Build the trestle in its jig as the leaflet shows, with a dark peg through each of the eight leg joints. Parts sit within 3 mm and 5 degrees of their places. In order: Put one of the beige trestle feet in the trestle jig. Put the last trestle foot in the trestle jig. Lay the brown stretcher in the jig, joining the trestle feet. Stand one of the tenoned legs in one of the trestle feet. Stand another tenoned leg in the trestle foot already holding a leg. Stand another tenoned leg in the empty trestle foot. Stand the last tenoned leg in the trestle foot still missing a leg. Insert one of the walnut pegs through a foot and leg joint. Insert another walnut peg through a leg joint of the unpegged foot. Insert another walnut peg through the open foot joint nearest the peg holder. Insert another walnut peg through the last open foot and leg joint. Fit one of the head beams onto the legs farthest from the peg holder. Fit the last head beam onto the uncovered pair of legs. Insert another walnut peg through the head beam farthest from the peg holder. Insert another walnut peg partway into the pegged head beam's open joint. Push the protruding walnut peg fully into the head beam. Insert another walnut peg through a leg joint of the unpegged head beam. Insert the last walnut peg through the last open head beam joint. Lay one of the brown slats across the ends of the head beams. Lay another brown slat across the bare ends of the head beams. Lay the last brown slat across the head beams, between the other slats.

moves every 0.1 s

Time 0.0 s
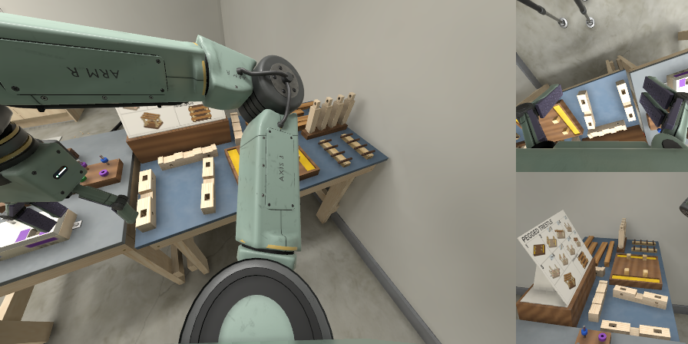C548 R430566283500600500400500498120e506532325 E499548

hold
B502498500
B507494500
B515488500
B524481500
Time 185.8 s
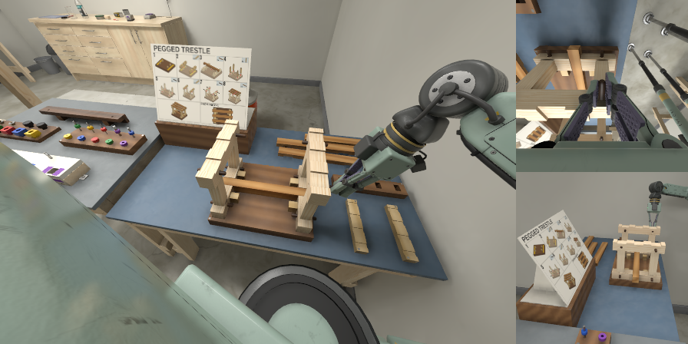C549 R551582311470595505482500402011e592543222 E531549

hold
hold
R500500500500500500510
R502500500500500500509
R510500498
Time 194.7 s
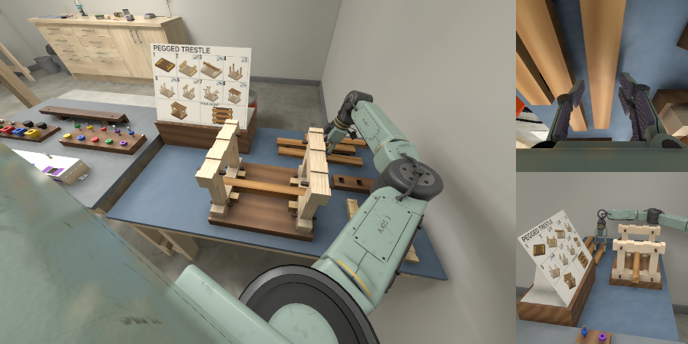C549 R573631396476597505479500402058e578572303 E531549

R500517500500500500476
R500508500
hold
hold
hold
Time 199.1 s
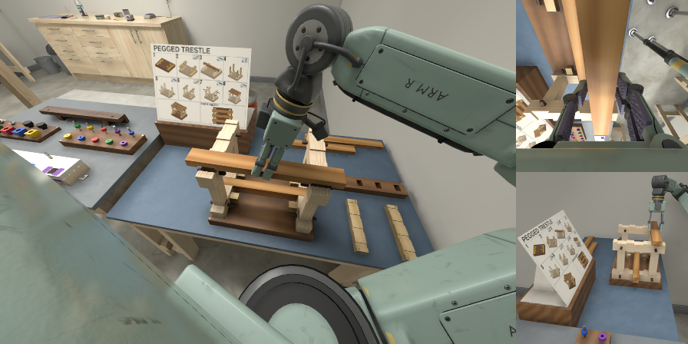C549 R504570319474596505482500402045e588533261 E531549

R500504500
R500506500
R500504500
R499502500
R500500500500500499500
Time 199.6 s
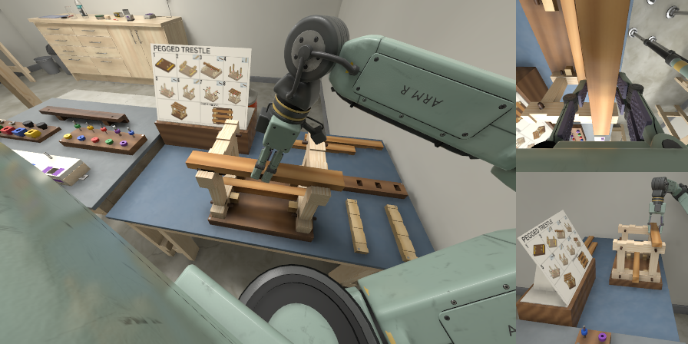C549 R504573319474596505483500402045e588534261 E531549

R501501500
hold
R500501499500499499500
R499500500500500499500
R500500502500501499500
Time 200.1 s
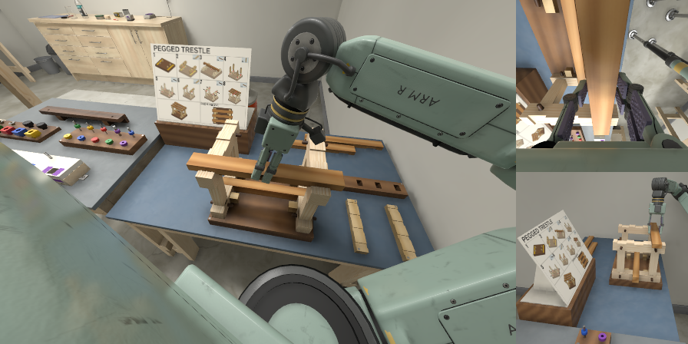C549 R504573319476597505482500402045e588533261 E531549

R500501502
R500503500
R500504499
hold
hold
R500500500500500500514
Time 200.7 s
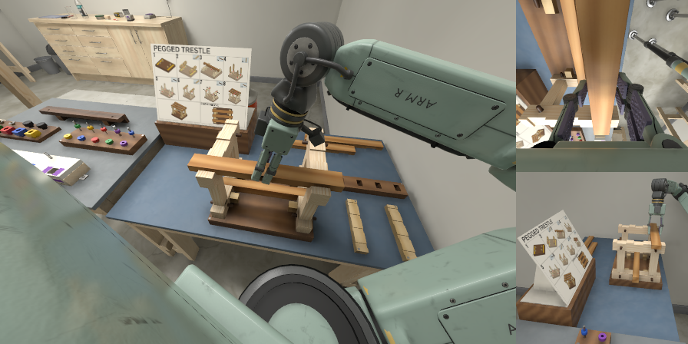C549 R504574320476597505482500402045e588533261 E531549

R500498500
R500491500
R500482500
R503476504
R508476511499500498500e494492507
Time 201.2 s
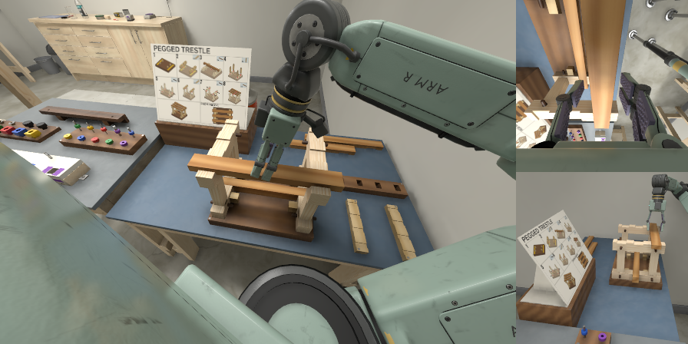C549 R505568320476597505482500402060e587531261 E531549

R519482525499500496500e495501520
R529491538499500493500e496508529
R536499546498500492500e494506529
R537505548498500491500e491500525
R537509548499501491500e490499523
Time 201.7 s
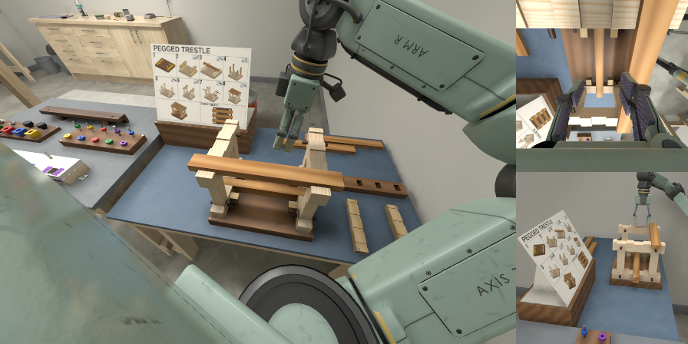C549 R519564339487599501482499402060e584532273 E531549

R536510546500501491500
R533510541500500492500
R527509534500500493500
R519507525500501495500
R512505516500500497500
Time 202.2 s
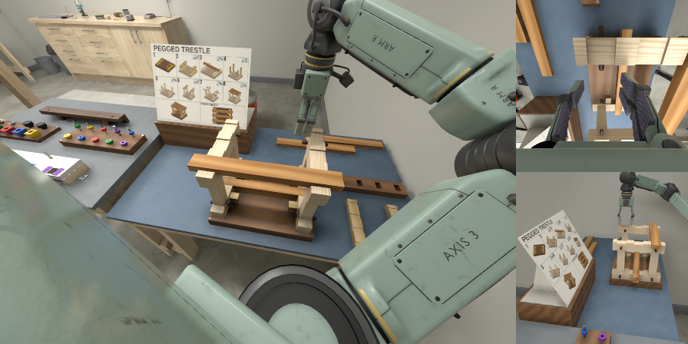C549 R534568358498600499481499402060e579532283 E531549

R507503508501500498500
hold
hold
hold
R500500501
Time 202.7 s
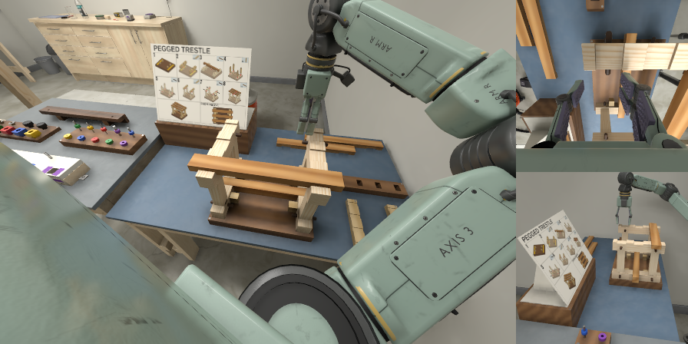C549 R536569360500600500481500402060e578532284 E531549

B507496500
B518489500
B531481500
B541474500
B549469500
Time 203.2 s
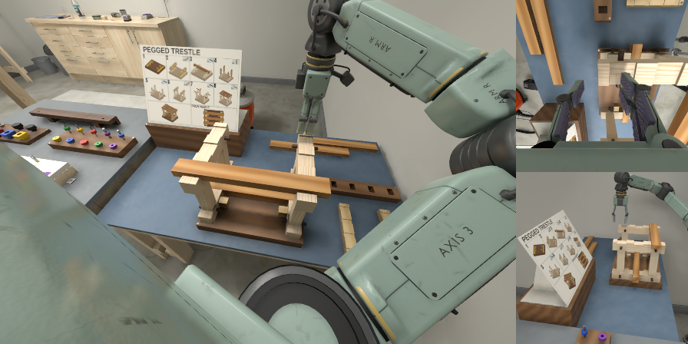C549 R536569360500600500481500402060e579532284 E531549

B552467500
B552467500
B549469500
B542473500
B533479500
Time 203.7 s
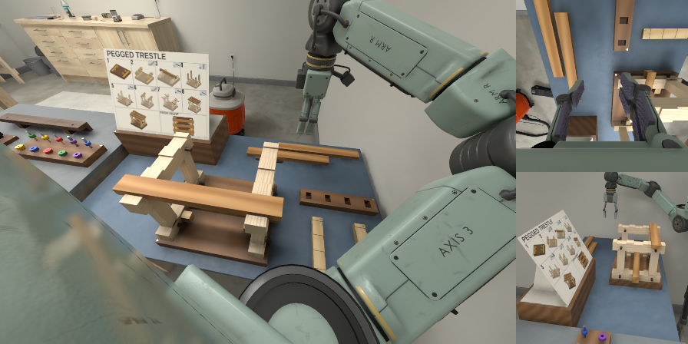C549 R536569360500600500481500402060e578532284 E531549

B521487500
hold
hold
hold
hold
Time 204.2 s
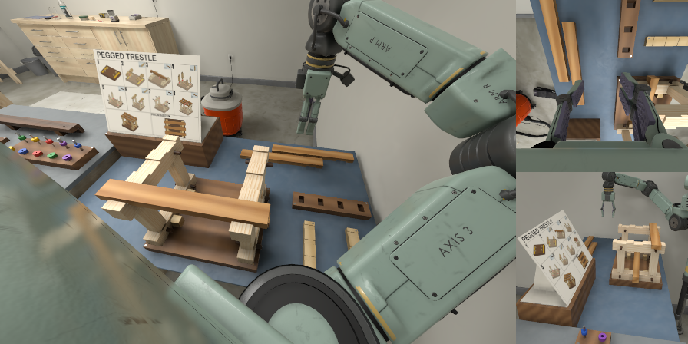C549 R536569360500600500481500402060e579532284 E531549

hold
hold
R501501501
R505509508500500499500
R511519516499500497494
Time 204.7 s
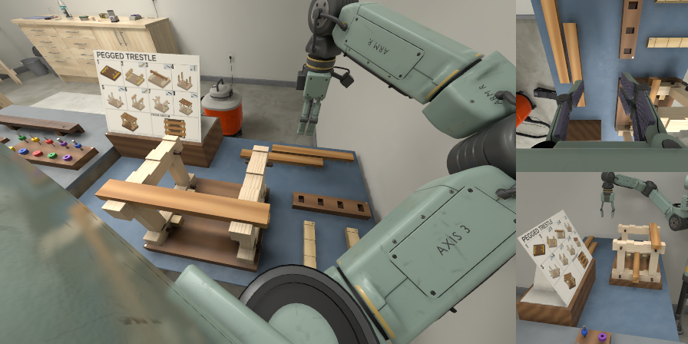C549 R538571363501600500481500402060e578532285 E531549

R517531526499500495500
R522539533499500494500
R525544537499500494500
R526544538499499494500
R525543538500499493500
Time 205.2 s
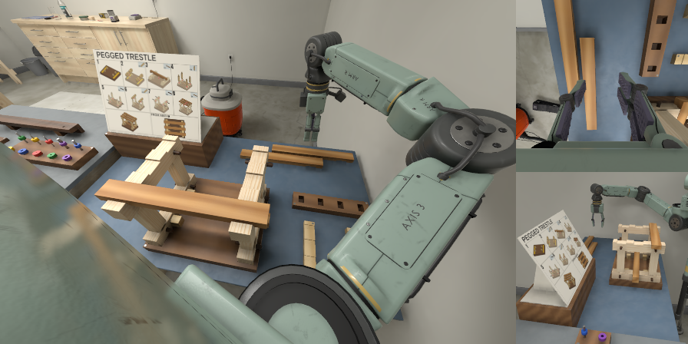C549 R549592380511599497482499402054e575541296 E531549

R525543538500500493500
R525544538500500493500
R525544538500500493500
R522539533500499494500
R518531527500499495500
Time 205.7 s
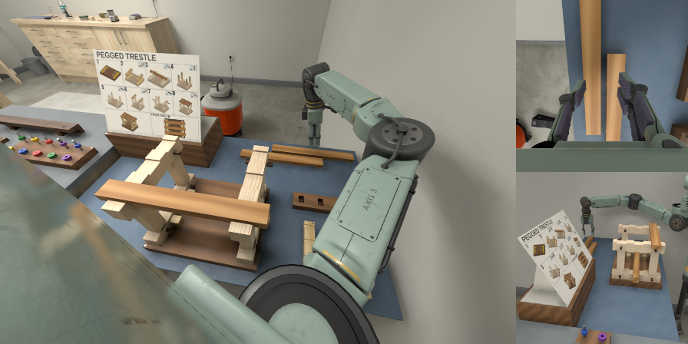C549 R561613398521598495482499402054e566553311 E531549

R513522520501500496500
R509515514501500497500
R505507507
hold
hold
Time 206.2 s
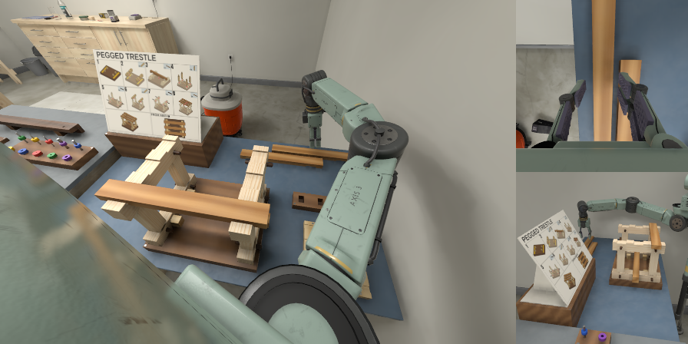C549 R565618403524597496482500402054e561558316 E531549

hold
hold
hold
R499499500
hold
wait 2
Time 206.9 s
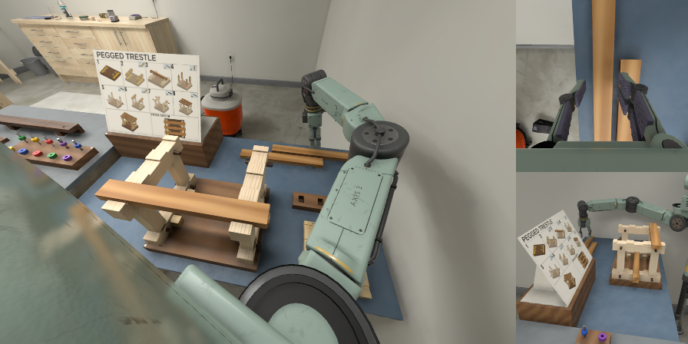C549 R564618403524597496482500402054e561557316 E531549

R500512500
R500524500
R500533500
R500533500
R500526499
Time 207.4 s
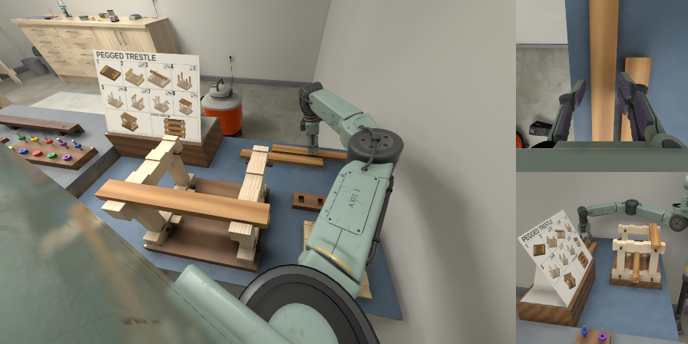C549 R564629403524597496482500402054e562563316 E531549

R500518499500500500480
R500507500
hold
R500500501
hold
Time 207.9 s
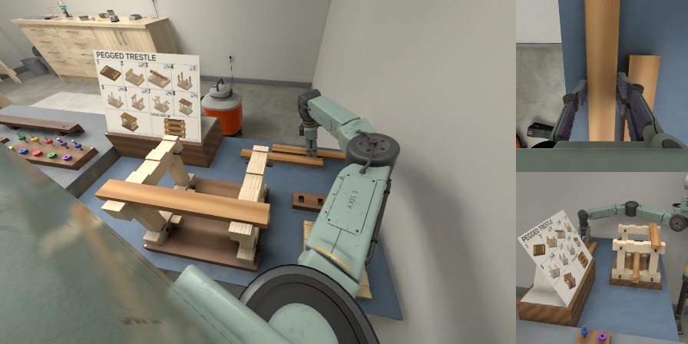C549 R564634403524597495482500402046e562565316 E531549

hold
R500498500
R500486500
R500470500
R498451499500498500500
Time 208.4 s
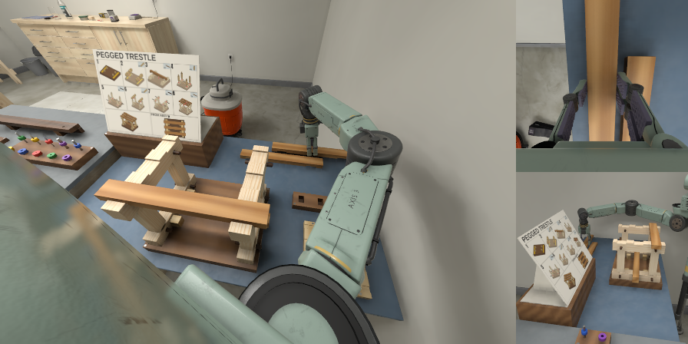C549 R564629403524597496483500402045e562562316 E531549

R496437497500496500500
R492429495500493500500
R488430492500490500500
R482433489499484500500
R477435486499479500500
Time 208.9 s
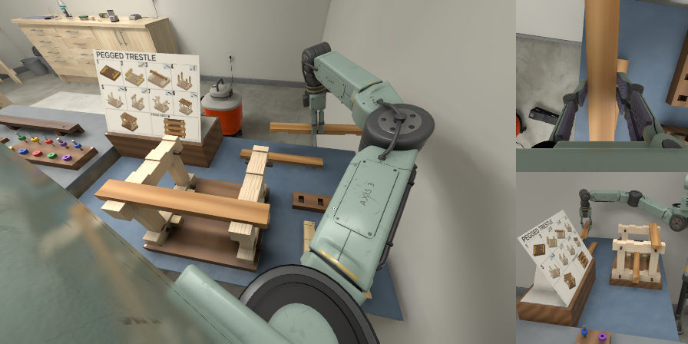C549 R559595399525597500499500400045e562545311 E531549

R473442482500474500500
R468447479500470500500
R465457477500467500500e509480479
R462464476500466500500
R463474476499466500500
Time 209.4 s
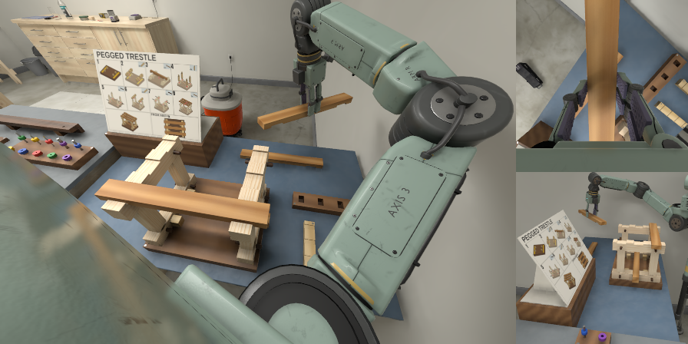C549 R543569389522597514551501414045e566532300 E531549

R463479476499466500500e510499489
R463484477499466500500e512510495
R463488476500465500500e512511496
R462491476500465500500
R463493476500466501500
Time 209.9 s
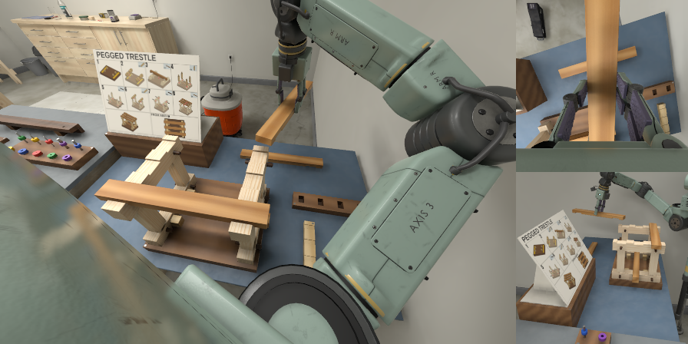C549 R523561376511596524592500460045e571533296 E531549

R462496477499466501500
R462498476499465501500
R462498476500465500500
R462498476500466500500
R462498476500466501500e498506507
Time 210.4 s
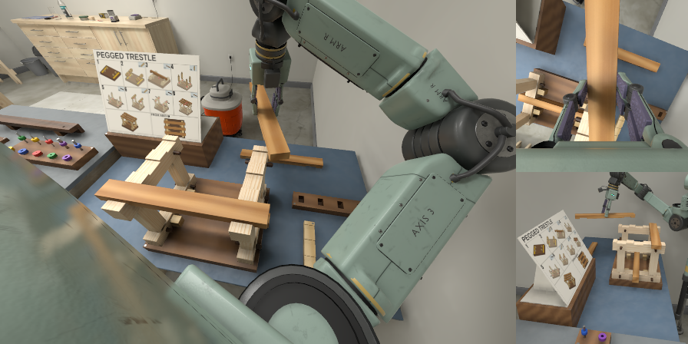C549 R504559364495596526598499521045e572537297 E531549

R463499476500466501500
R463500475500465501500
R462501474499465500500
R462502475499466500500
R463502476500467500500
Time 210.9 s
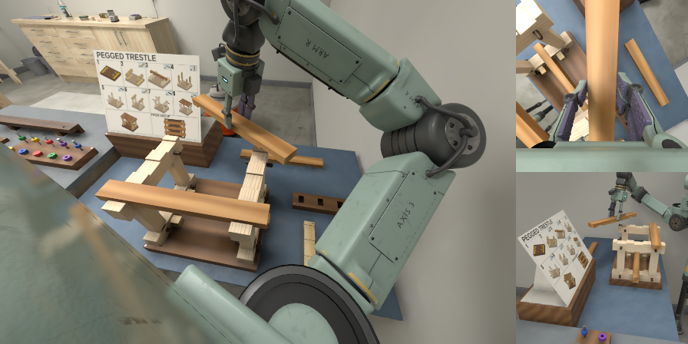C549 R484560351481597518566500575045e568542304 E531549

R465505476500467501500
R467508477500469501500
R471512480500473501500
R479515485500480500500e488516515
R488517492500489500500
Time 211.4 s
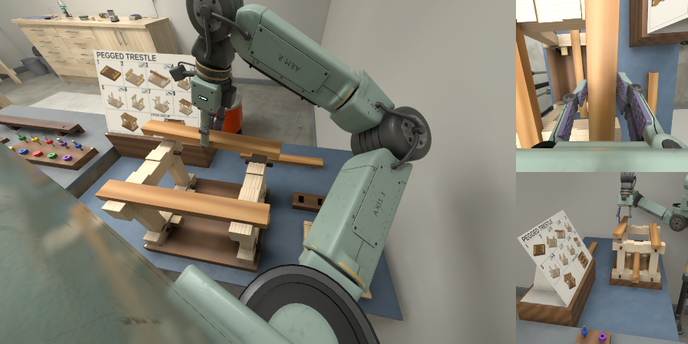C549 R469565340474596506521500598045e561549314 E531549

R495517497500496500500
R499511499
hold
hold
hold
R501499501
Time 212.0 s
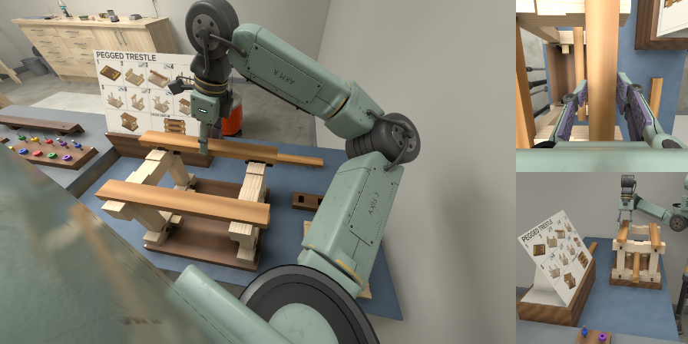C549 R467570339474596505518500598045e561552315 E531549

hold
R501501500
R500503500
R500505500
R500505500
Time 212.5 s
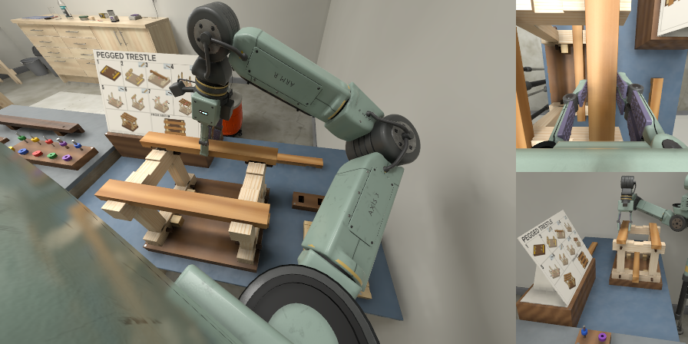C549 R467572339474596505518500598045e561553314 E531549

R500503500
R500501500
R500501500499500500500
R501501500499500499500
R500501499500499499500
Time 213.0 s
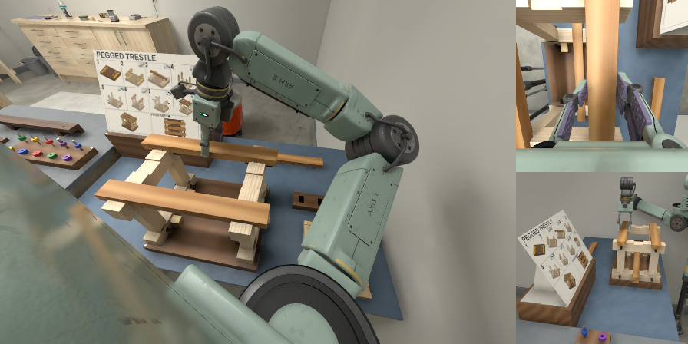C549 R467573339475597504518500598045e561553315 E531549

R499500499500499499500
R500500500500500499500
R500500502499501499500
R500503501
R500505500500500499500
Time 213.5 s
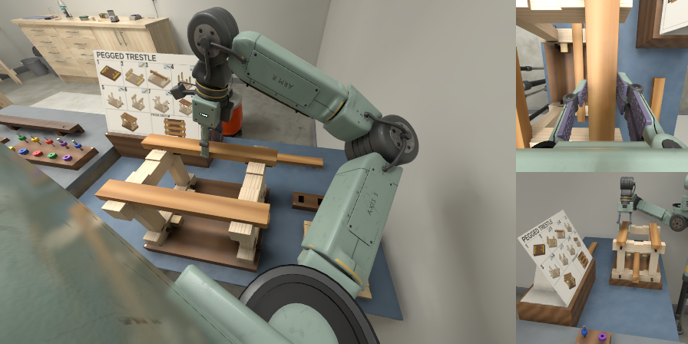C549 R467573340474597504518500598046e561553315 E531549

R500505499
hold
hold
R500497500500500500500
R500491500500500501500
R500490500
